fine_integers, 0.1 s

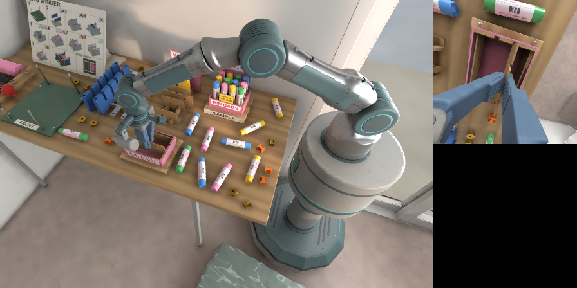R 701 236 70, 0 0 -100, 0 100 0, 2. Base. Camera 293 681 827, 18 -56 -80, -94 -34 2
70078,23618,7024,-6,-31413,-76,198,0,0,0

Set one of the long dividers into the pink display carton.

70087,23610,6465,-7,-31419,-78,14,0,0,0
